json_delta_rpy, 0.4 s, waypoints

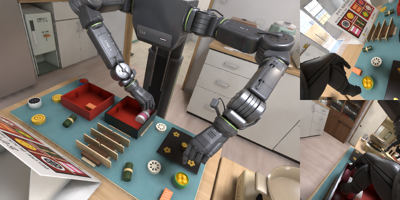R 356 140 788, -21 16 -96, -1 99 17, 24, tips 13 13 104, 12 63 105, 5 37 58, -8 35 52, -18 34 47. L 557 403 871, 0 0 -100, -87 50 0, 36, tips 12 -6 105, 12 -72 106, 5 -37 63, -8 -34 55, -18 -33 50. Base. Camera 927 381 1281, -75 -31 -59, -48 86 17

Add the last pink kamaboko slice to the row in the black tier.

{"right": {"position": {"x": 0.8, "y": 0.9, "z": -27.6}, "rotation": {"roll": 0.3, "pitch": 0.0, "yaw": -0.7}, "grip": 0.12, "thumb": {"thumb_x": 0.0, "thumb_y": 4.2, "thumb_z": -0.3}, "index": {"index_x": 0.5, "index_y": -4.4, "index_z": -0.6}, "middle": {"middle_x": 0.0, "middle_y": 0.0, "middle_z": 0.6}, "ring": {"ring_x": 0.0, "ring_y": 0.1, "ring_z": -0.1}, "little": {"little_x": 0.2, "little_y": 0.1, "little_z": 0.0}}, "left": {"position": {"x": 0.0, "y": -0.5, "z": -0.3}, "grip": 0.45, "thumb": {"thumb_x": 0.1, "thumb_y": 0.3, "thumb_z": 0.0}, "index": {"index_x": 0.0, "index_y": -0.2, "index_z": 0.0}, "middle": {"middle_x": 0.0, "middle_y": 0.0, "middle_z": 0.1}, "ring": {"ring_x": -0.1, "ring_y": 0.1, "ring_z": 0.0}, "little": {"little_x": -0.6, "little_y": -0.1, "little_z": -0.7}}, "base": {"forward": 0.0, "left": -0.2, "turn_left": 0.0}}
